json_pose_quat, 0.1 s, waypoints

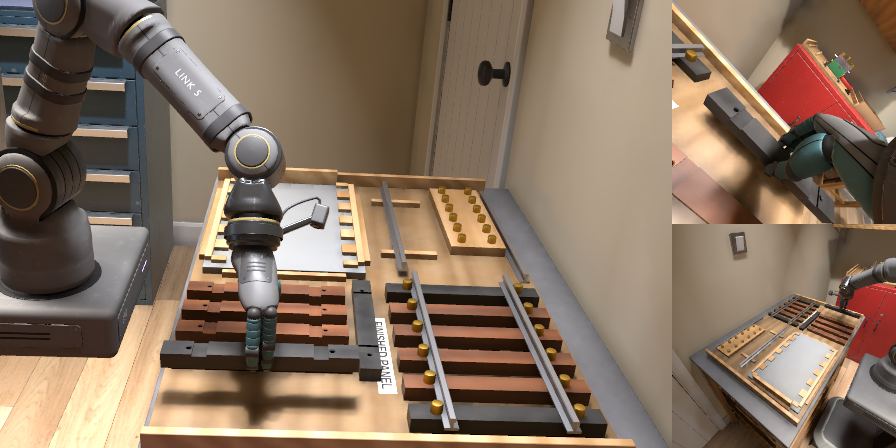R 385 -295 81, 1 1 -100, 1 -100 -1, 21, tips 13 24 106, 18 58 107, 3 57 107. Base. Camera 406 -1036 578, 6 91 -41, 100 -4 6
{"arm": {"position": [0.385, -0.295, 0.081], "rotation": [0.006, -1.000, -0.005, -0.004], "gripper": 0.021, "thumb": [0.013, 0.024, 0.106], "index": [0.018, 0.058, 0.107], "middle": [0.003, 0.057, 0.107]}, "base": [0.000, 0.000, 0.000]}

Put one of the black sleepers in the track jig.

{"arm": {"position": [0.389, -0.250, 0.090], "rotation": [0.001, -1.000, -0.005, -0.001], "gripper": 0.006, "thumb": [0.014, 0.039, 0.102], "index": [0.018, 0.050, 0.106], "middle": [0.003, 0.051, 0.106]}}
